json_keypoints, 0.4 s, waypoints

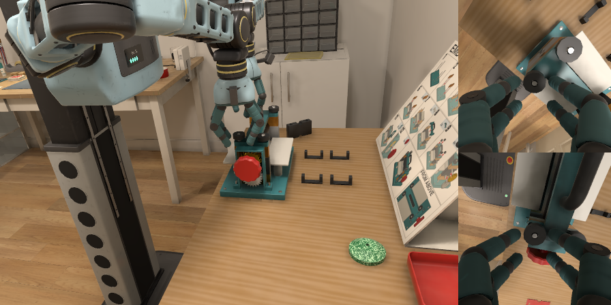R 370 -107 944, 0 0 -100, 97 23 0, 33, tips 19 -25 131, 19 25 131, -19 24 131, -19 -24 131. L 353 68 943, 0 0 -100, 70 -72 0, 34, tips 19 25 131, 19 -25 131, -19 -25 131, -19 25 131. Base. Camera 546 -757 1257, -26 85 -46, 96 24 -10
{"right": {"points": [369.8, -106.8, 1063.8, 343.6, -112.7, 943.8, 395.7, -100.5, 943.8], "thumb": [18.6, -24.7, 130.7], "index": [18.6, 25.0, 130.6], "middle": [-18.6, 23.9, 130.9], "ring": [-18.6, -24.5, 130.8]}, "left": {"points": [352.8, 68.4, 1062.9, 371.6, 48.7, 942.9, 334.1, 87.3, 942.8], "thumb": [18.7, 24.8, 131.2], "index": [18.6, -25.3, 131.0], "middle": [-18.6, -25.0, 131.4], "ring": [-18.6, 25.1, 131.3]}, "base": [0.0, 0.0, 0.000]}

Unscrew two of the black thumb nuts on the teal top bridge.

{"right": {"points": [352.3, -101.3, 1064.2, 334.3, -81.3, 944.3, 370.6, -120.7, 944.2], "index": [18.6, 25.0, 130.5], "middle": [-18.6, 24.4, 131.0], "ring": [-18.6, -25.1, 130.9]}, "left": {"points": [347.9, 85.7, 1063.0, 340.9, 60.0, 943.0, 356.0, 111.3, 943.0], "thumb": [18.7, 24.6, 131.2], "index": [18.6, -25.7, 130.6], "middle": [-18.6, -25.0, 131.5], "ring": [-18.6, 25.0, 131.4]}, "base": [0.0, -0.2, -0.001]}
